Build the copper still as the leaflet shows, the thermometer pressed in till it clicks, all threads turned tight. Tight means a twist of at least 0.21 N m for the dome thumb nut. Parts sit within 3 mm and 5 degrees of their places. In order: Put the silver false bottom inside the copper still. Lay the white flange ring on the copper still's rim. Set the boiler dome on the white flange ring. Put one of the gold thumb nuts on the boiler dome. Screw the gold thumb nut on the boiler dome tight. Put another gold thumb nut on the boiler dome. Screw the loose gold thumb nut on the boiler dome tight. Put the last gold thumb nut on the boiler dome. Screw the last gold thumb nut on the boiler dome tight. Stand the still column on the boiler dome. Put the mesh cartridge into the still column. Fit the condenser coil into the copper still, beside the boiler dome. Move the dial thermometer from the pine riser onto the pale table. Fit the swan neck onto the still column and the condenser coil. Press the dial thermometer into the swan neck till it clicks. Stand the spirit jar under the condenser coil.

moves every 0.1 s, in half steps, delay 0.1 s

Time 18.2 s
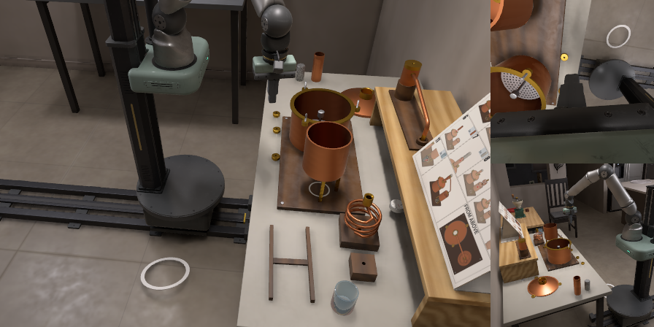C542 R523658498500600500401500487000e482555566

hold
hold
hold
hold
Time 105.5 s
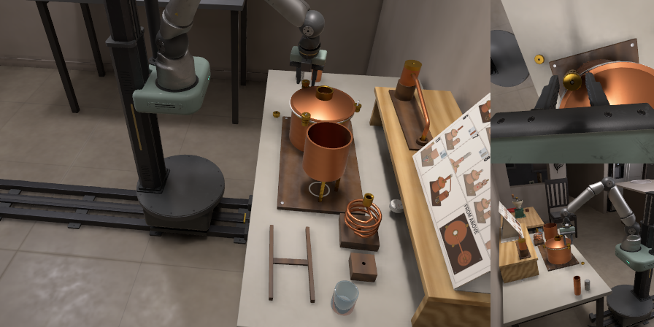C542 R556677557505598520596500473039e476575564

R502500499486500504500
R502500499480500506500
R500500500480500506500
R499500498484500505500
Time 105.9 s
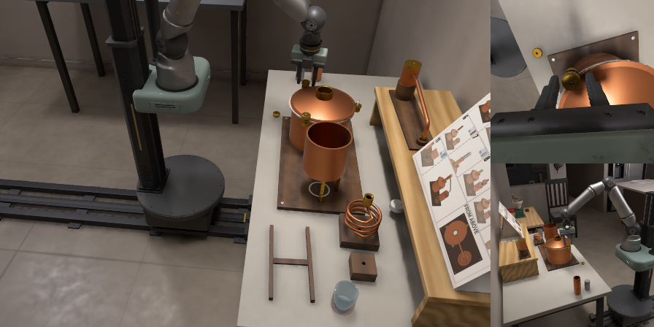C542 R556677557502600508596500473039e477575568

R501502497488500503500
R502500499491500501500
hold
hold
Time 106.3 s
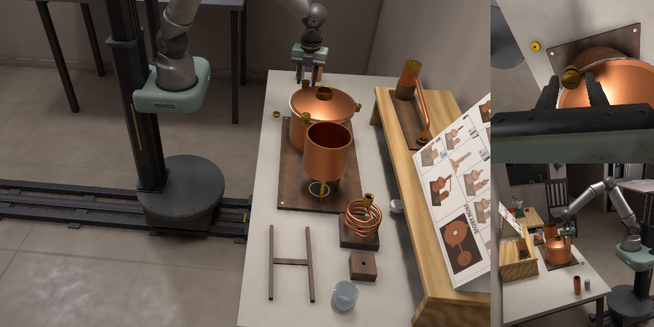C542 R556677556500600500596500473039e478574571

hold
R500500500500498500500
R498500501500492500500
R498500501500476500500
R500500500500456500500
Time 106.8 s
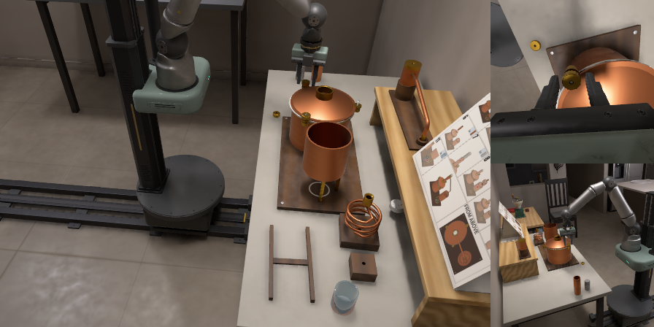C542 R556677557500600500598500481039e478574571

R501500497500438500500
R500500500500424500500
R500500500500418500500
R500502500500418500500
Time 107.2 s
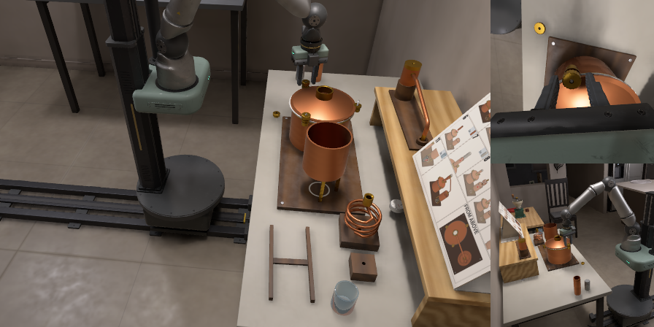C542 R556677556500600500596500527039e478575568

R500500500500418500500
R498500501500420500500
R500500500500428500500
R500500500500438500500
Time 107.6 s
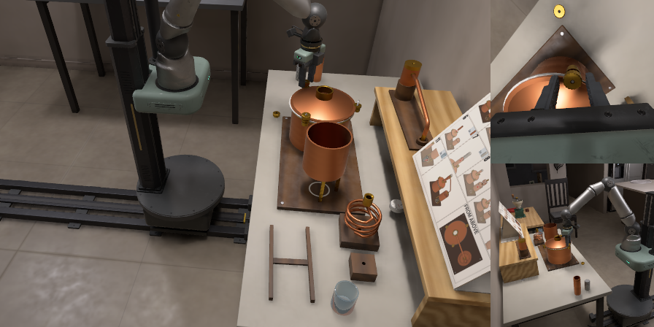C542 R556677556500600500563500577039e477576565

R500500500500456500500
R500500500500472500481
hold
hold
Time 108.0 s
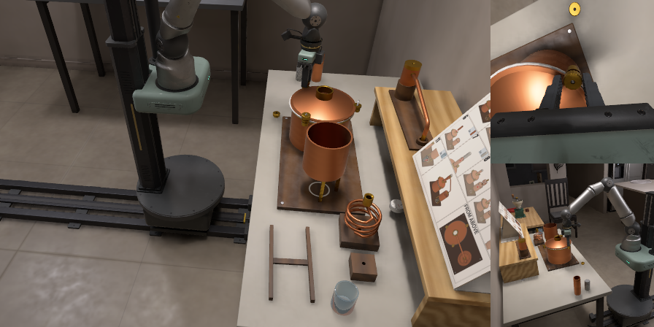C542 R556677557500600500538500593026e476576562

hold
hold
R499500498500500500493
R499500498500500500504
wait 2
R499500498500526500500
R499500498500554500500
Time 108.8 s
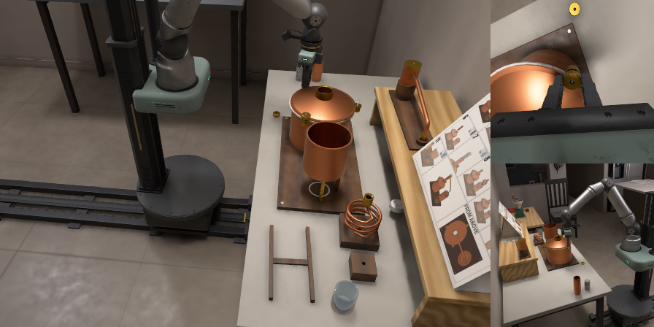C542 R556677557500600500540500592026e476576562

R499500498500580500500
R499500498500598500500
R500500500500604500500
R500500500500606500500
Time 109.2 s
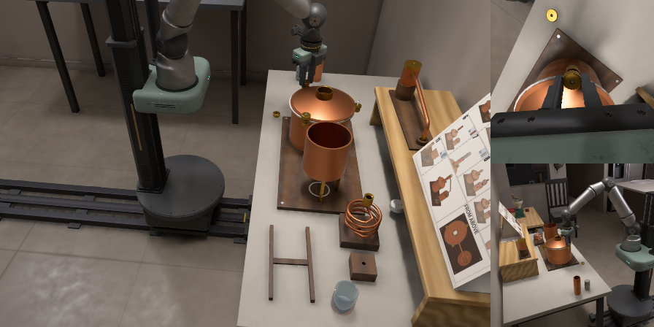C542 R556677556500600500587500550026e477575566

R500500500500606500500
R502500499500606500500
R502500499498606501500
R502500499498606501500
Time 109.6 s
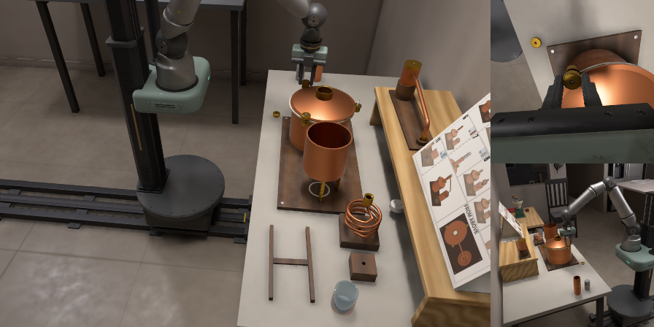C542 R556677556500600500596500472026e478574571

R502500499500606500500
R503500501500606500500
R504500499500606500500
R503500498500606500500
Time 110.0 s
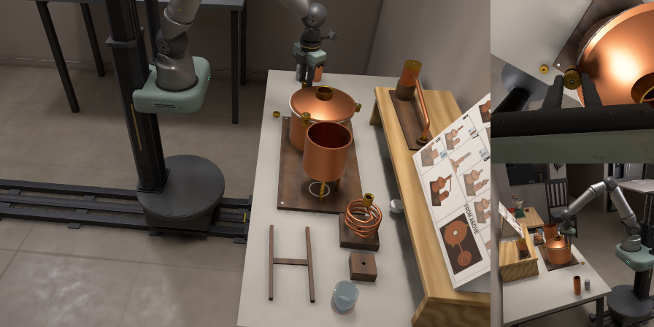C542 R556677557499600500547500412026e480574576

R503500498499606498500
R503500498499606498500
R503500498500608500500
R503500498498606501500
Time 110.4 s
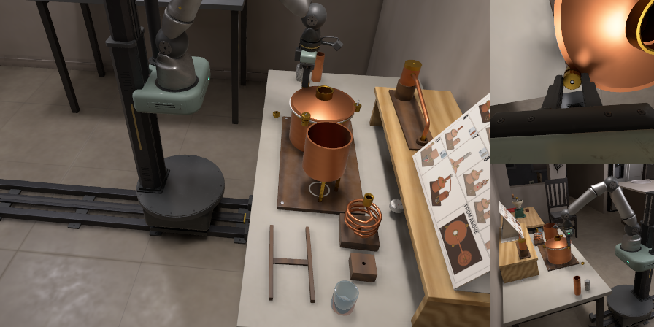C542 R555677557499600501459501409026e481574581

R505500497497606499500
R504500495497606499500
R504500495497606499500
R502500496497606499500
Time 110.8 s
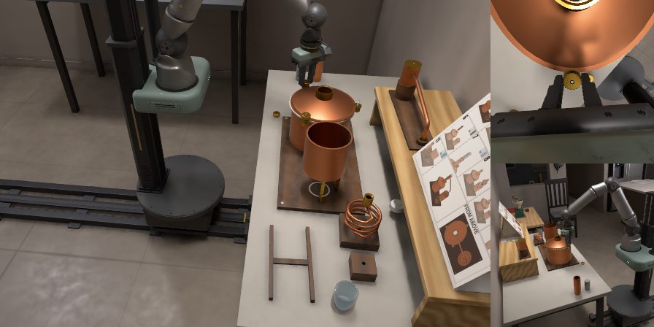C542 R556677557499600501410500457026e482574584

R502500496498606501500
R502500496498606501500
R501500494498608501500
R501500494498604501500
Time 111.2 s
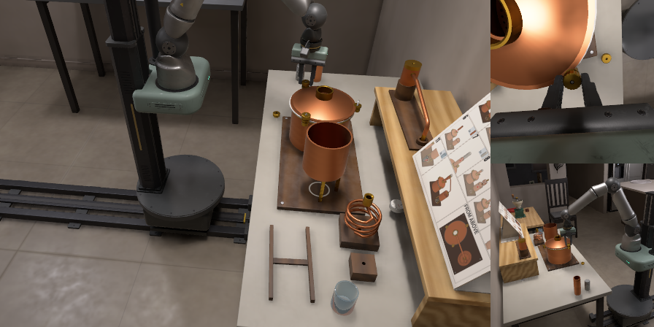C542 R556677557500600501406500535026e484574588

R501500494498586501500
R499500496498566501500
R499500496498546501500
R499500496498528501513
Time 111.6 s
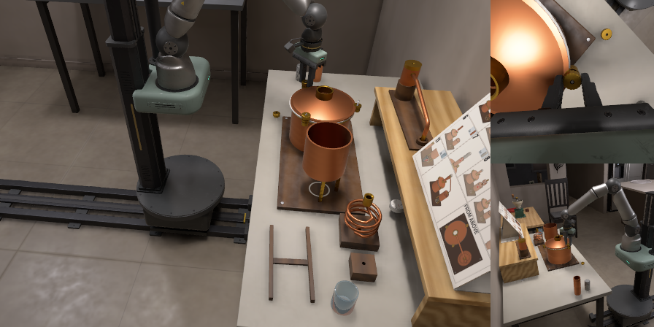C542 R556677557500600501443499582026e485575592

R499500496498512501500
R500502500500498500500
R501502502500476500500
R500500500500454500500
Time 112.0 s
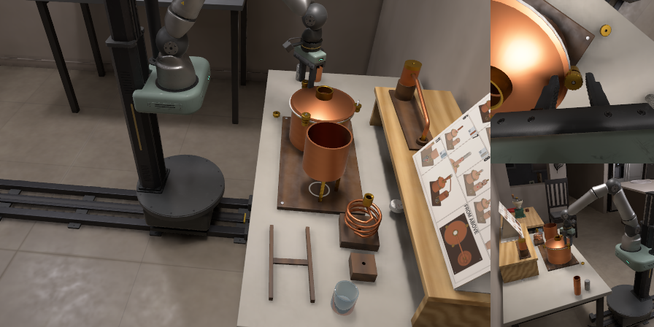C542 R556678556500600500447500585039e486575592

R500500500500426500500
R500500500500402500500
R500500500500392500500
R500500500500390500500
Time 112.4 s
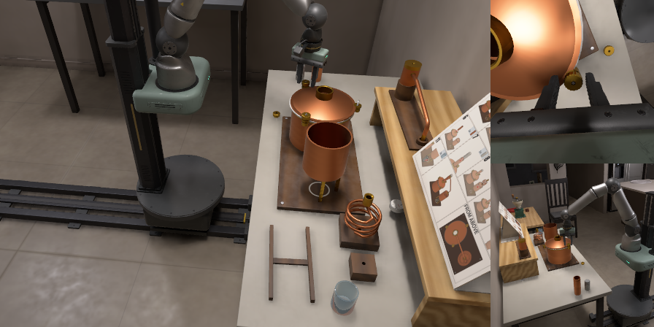C542 R556678556500600500408500539039e485574589

R500500500500390500500
R500500500500392500500
R500500500500392500500
R500500500501390502500
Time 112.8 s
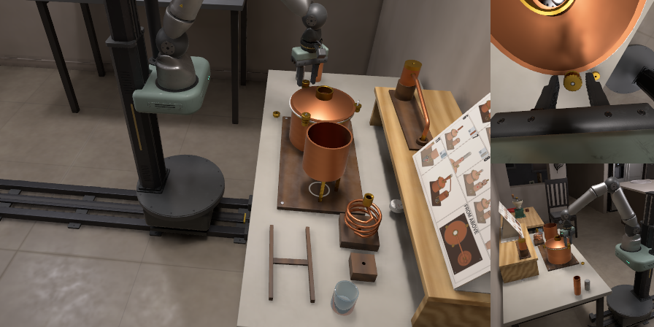C542 R556678556500600500409500458039e483574585

R500500500501390502500
R500500500500390500500
R500500500502390499500
R500500500502392499500
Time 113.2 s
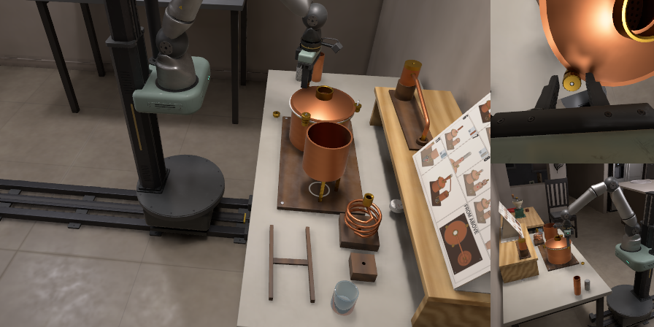C542 R556677556500600500470500405039e482574581

R500500500500392500500
R500500500500390500500
R500500500500390500500
R500500500500390500500
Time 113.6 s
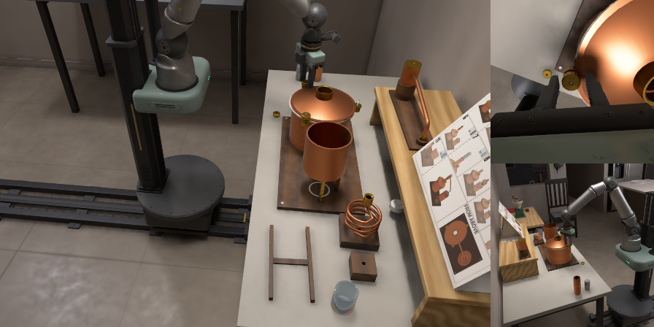C542 R556677556500600500550500414039e480574577

R500500500500390500500
R500500500500392500500
R500500500500392500500
R500500500500394500500
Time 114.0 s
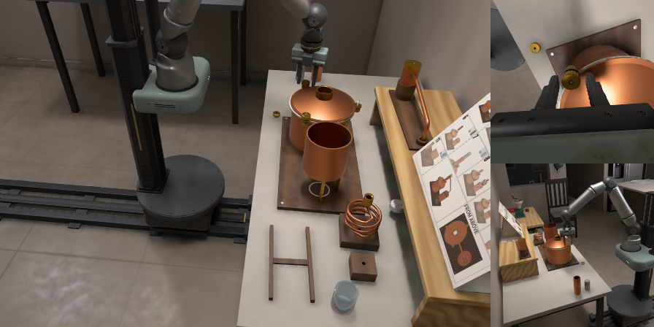C542 R556677556500600500599500489039e479574571

R500500500500412500500
R498500501500432500500
R500500500500454500500
R500500500501472502481
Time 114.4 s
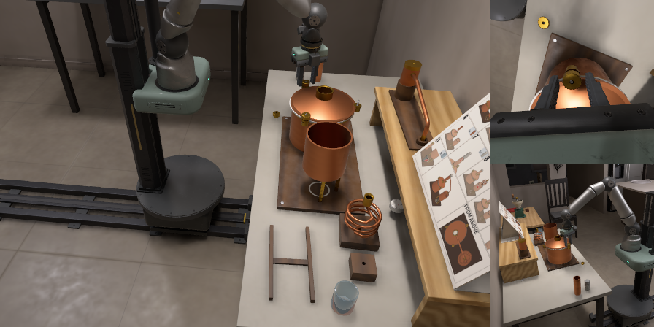C542 R556677556500600500592500539039e478575569

hold
hold
hold
R500500500500526500493
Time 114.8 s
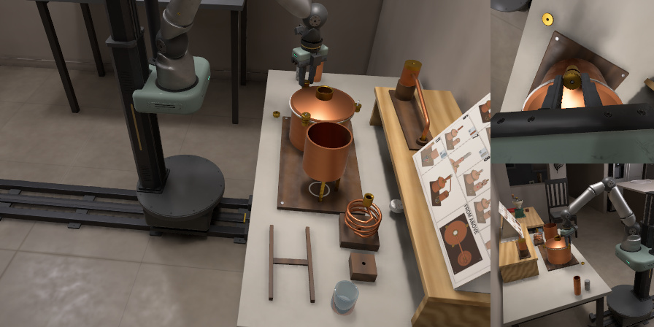C542 R556677556499600500589501546027e478575568

R500500500499554498504
R500500500499580498500
R502500499500600500500
R502500499500608500500
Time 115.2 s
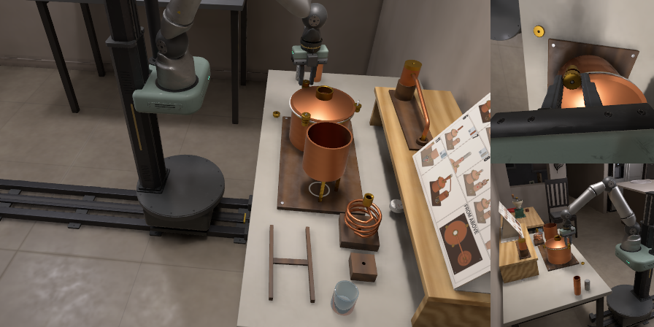C542 R556677556499600500600501502027e478575570

R502500499500608500500
R503500501500608500500
R503500501498610501500
R504500499498610501500
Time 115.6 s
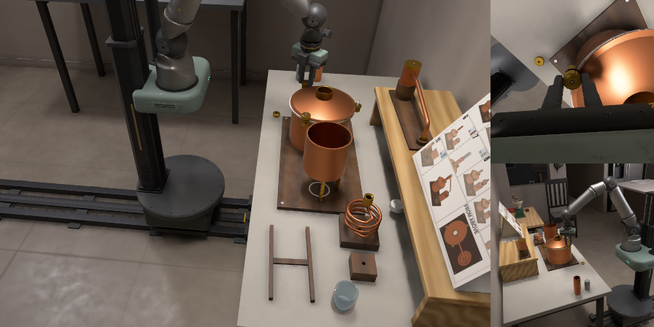C542 R556677557499600500569501428027e480574575

R503500498499608498500
R503500498499608498500
R503500498499610498500
R503500498497610499500
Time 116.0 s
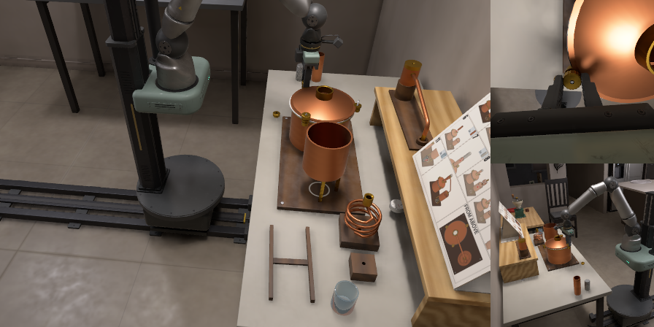C542 R555677557499600501493501400027e481574579

R505500497497610499500
R505500497497608499500
R504502495497610499500
R504502495497610499500
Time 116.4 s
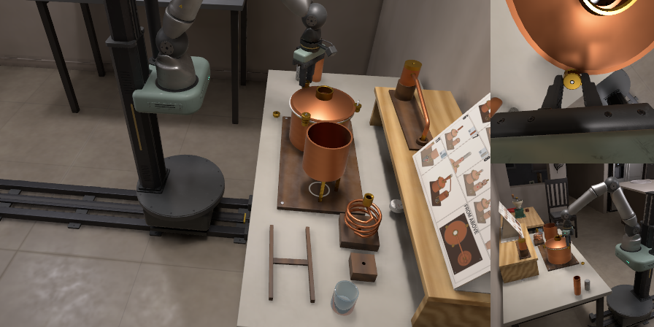C542 R556677557499600501422500437027e482574583

R502502496497610499500
R502502496497608499500
R502502496498608501500
R502502496498610501500
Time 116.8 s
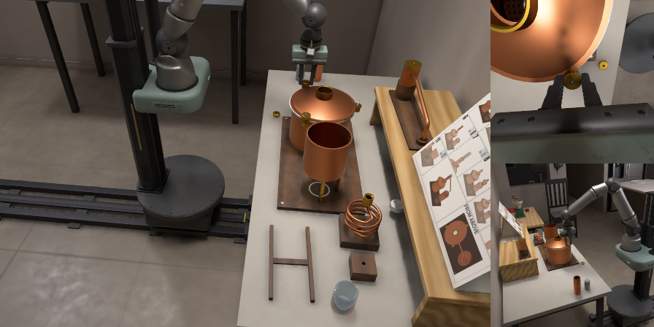C542 R556677557500600500401500515027e484574588

R501502494498606501500
R501500494498588501500e504502509
R499500496500568500500
R499500496499546498500
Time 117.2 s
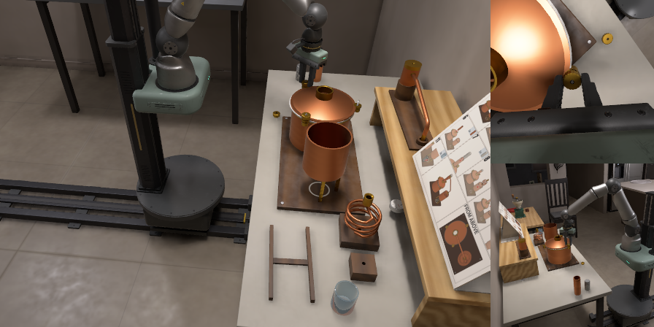C542 R556678557499600500435499576027e485575591

R499500496498528501512
R499500496498512501500
R499500496500498500500
R500502500500478500500
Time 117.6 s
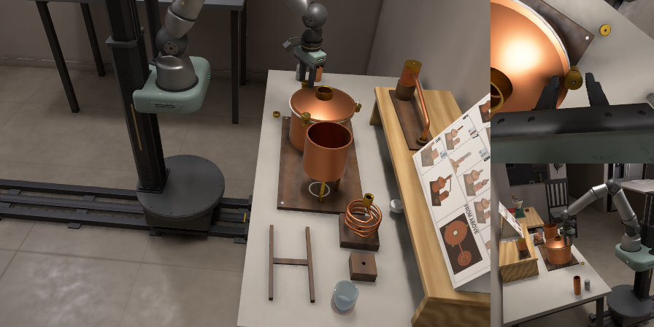C542 R556677556499600500450500587039e486575592

R500502500500454500500
R500500500500424500500
R500500500500402500500
R500500500500394500500
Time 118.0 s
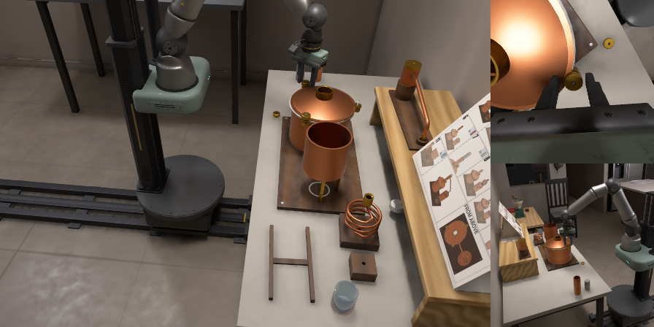C542 R556678556499600500418499557039e485575590

R500500500500390500500
R500500500502390499500
R500500500502392499500
R500498500500390500500
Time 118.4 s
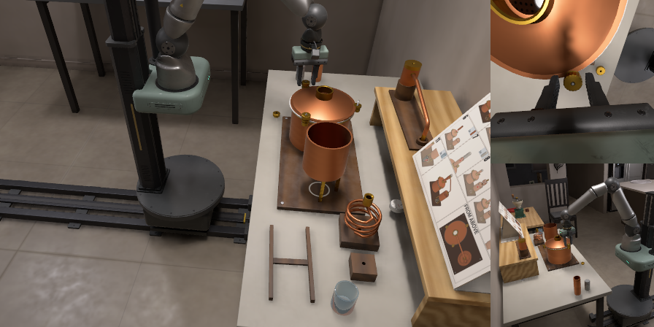C542 R556678556500600500402500479039e483574586

R501500502500390500500
R500500500500390500500
R499500498500392500500
R500500500500392500500
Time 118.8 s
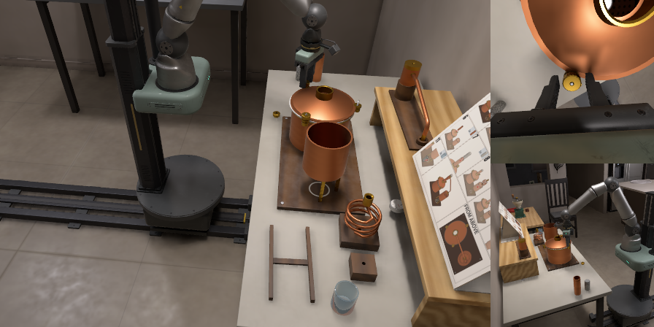C542 R556678556500600500450500413039e482574582

R500500500501390502500
R500500500501390502500
R500500500500390500500
R500500500500390500500
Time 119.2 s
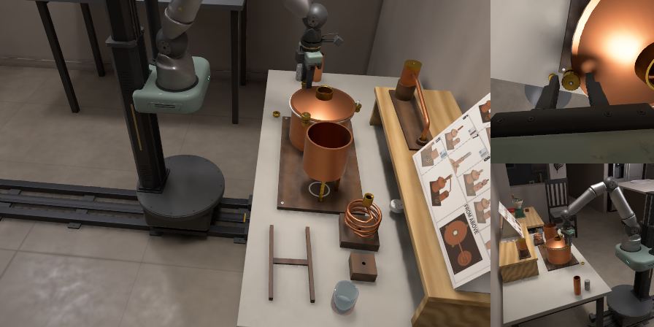C542 R556678556499600500540500409039e480574577

R500500500502392499500
R500502500502392499500
R500500500500390500500
R501500502500390500500
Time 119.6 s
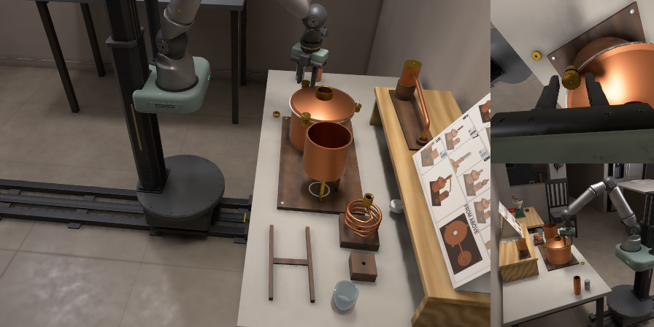C542 R556678556500600500591500458039e479574573

R500500500500394500500
R500500500500412500500
R500500500500434500500
R500500500500454500500
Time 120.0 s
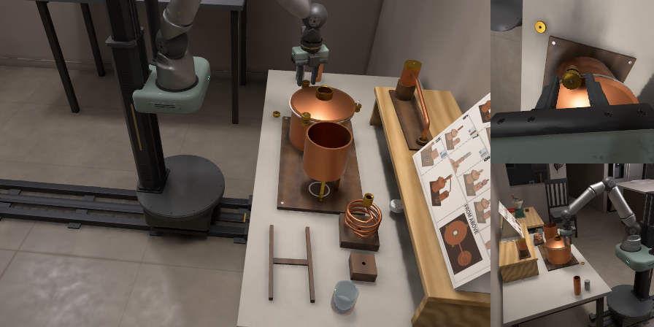C542 R556678556500600500596500529039e478575569

R500500500500472500482
R500500500500488500500
hold
hold
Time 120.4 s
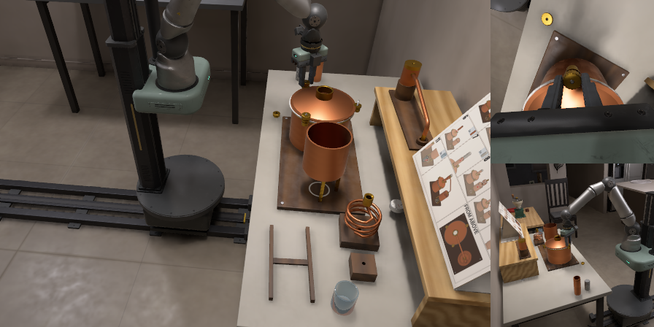C542 R556678556500600500589501546027e478575568

hold
R500500500500500500493
hold
R500500500500500500504
hold
R500500500500514500500
R500500500500538500500
R500500500500566500500
R500500500500590500500
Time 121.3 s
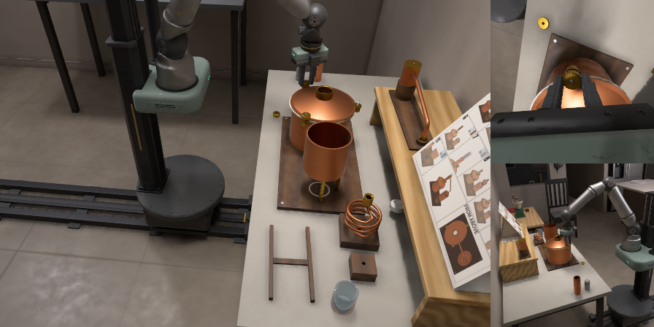C542 R556678556499600500596501527027e478575569

R500500500500604500500
R503500501500608500500
R503500501500608500500
R503500501500610500500
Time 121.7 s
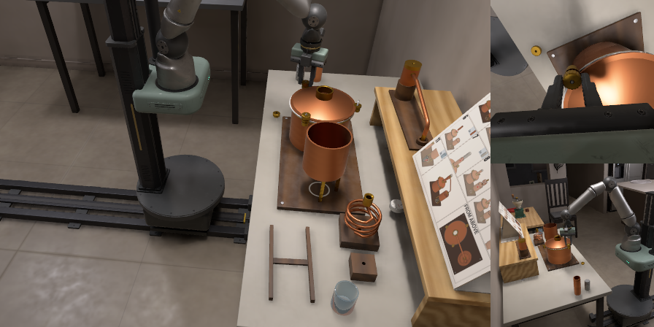C542 R556678556499600500582501443027e479574574

R503500501500610500500
R504500499498610501500
R504500499498608501500
R504500499499608498500
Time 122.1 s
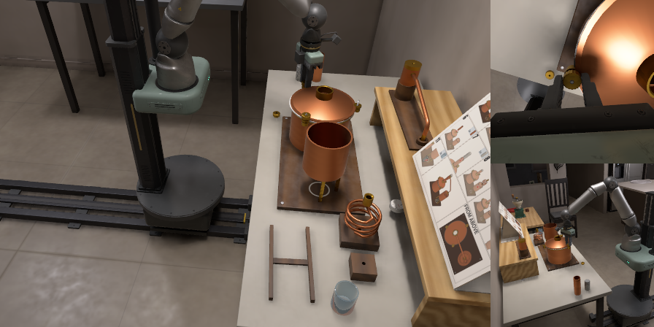C542 R555678557499600500523501403027e481574577

R505500497499610498500
R505500497497610499500
R505500497497608499500
R505500497497610499500
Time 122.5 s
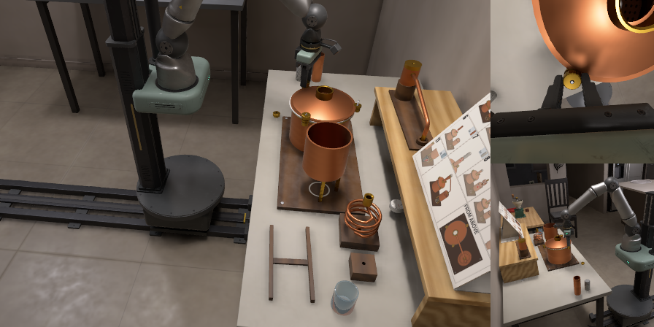C542 R555678557499600501436500423027e482574583

R504500495497610499500
R504500495497608499500
R504500495497608499500
R502500496497610499500
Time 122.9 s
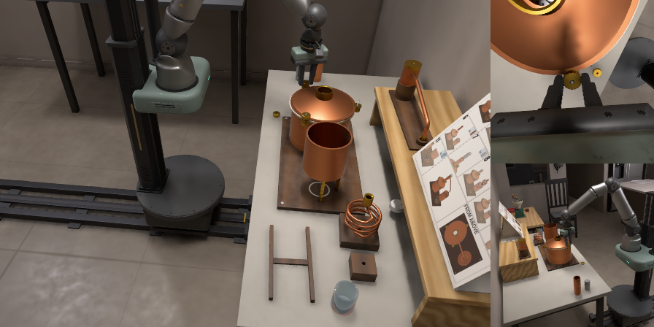C542 R556678557500600501401500485027e483574586

R501500494498610501500
R501500494498610501500
R501500494498598501500
R499500496498578501500
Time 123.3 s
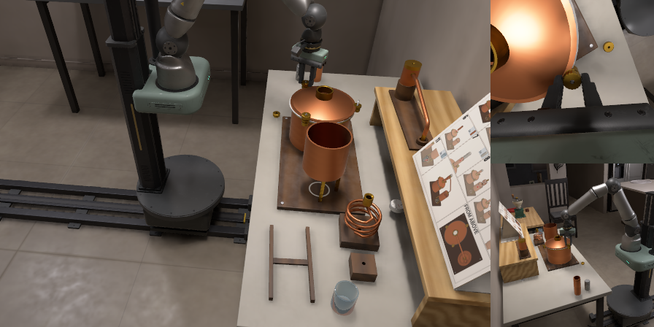C542 R556678557500600501422499562027e485575590

R499500496498556501500
R499500496498538501500
R499500496498520501512
hold
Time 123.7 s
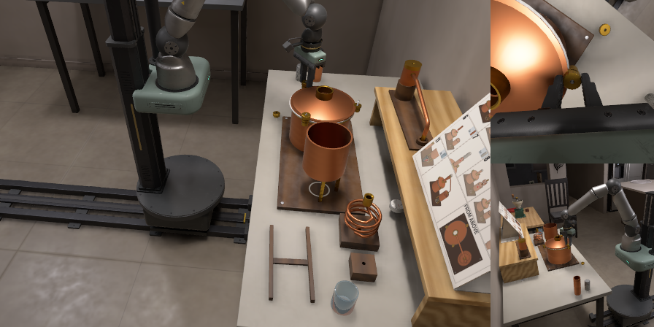C542 R556678557500600501451499587027e486575593

R501500497498486501500
R500502500500464500500
R500502500500440500500
R498500501500412500500
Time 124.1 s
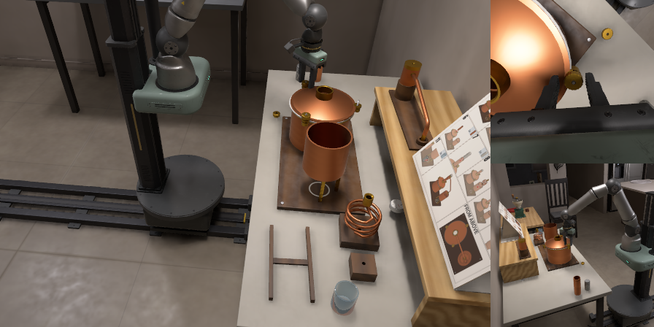C542 R556678556500600500431500572039e486575592

R500500500500396500500
R499500498500392500500
R500500500500390500500
R500498500500390500500
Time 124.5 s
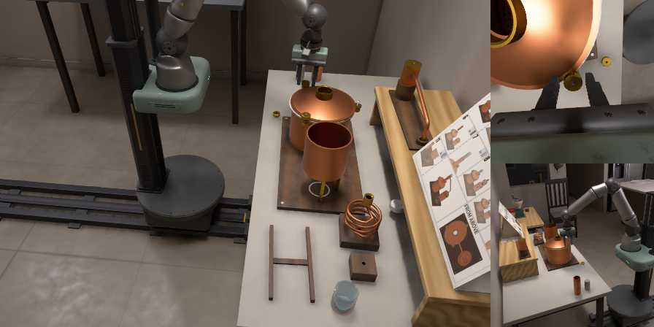C542 R556678556500600500401500510039e484574589

R500500500500390500500
R500500500501392502500
R500500500501392502500
R500500500500390500500
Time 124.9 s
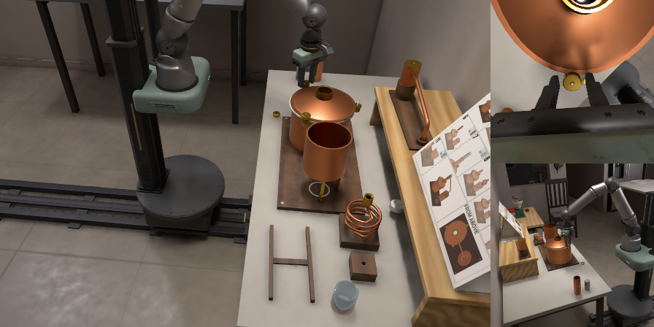C542 R556678556499600500425499434039e483574584

R500500500502390499500
R500500500500390500500
R500500500500392500500
R501500502501392502500
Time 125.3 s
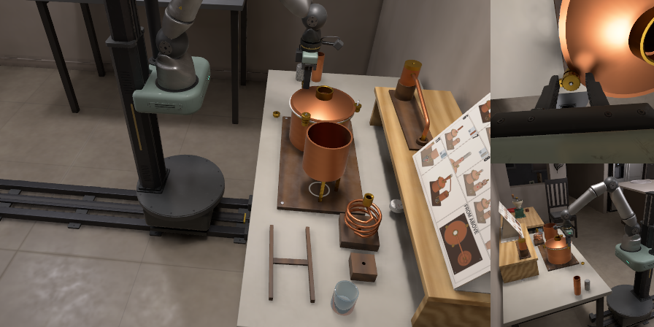C542 R556678556500600500499500400039e481574580

R499500498501390502500e494502473
R500500500500390500500
R500500500502390499500
R501502502502390499500
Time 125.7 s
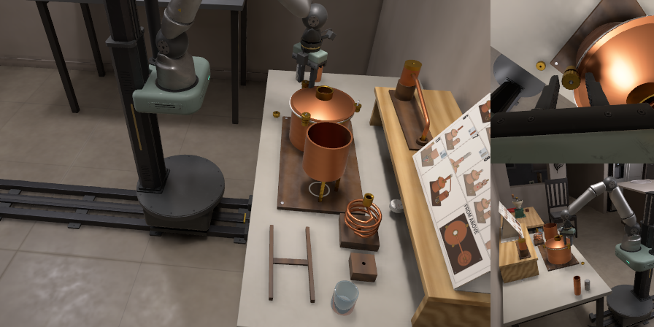C542 R556678556499600500573500432039e480574575

R499500498500390500500
R500500500500392500500
R500500500500402500500
R500500500500422500500
